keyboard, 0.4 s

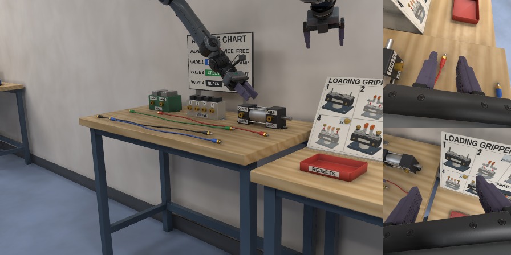R 445 24 1332, 28 75 61, 93 -6 -36, 94. L 224 225 1526, 55 61 -57, -72 0 -69, 34. Base. Camera 1230, -1 22 98, 100 4 0

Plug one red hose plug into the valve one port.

L> d22 f68 s23 i2 j2
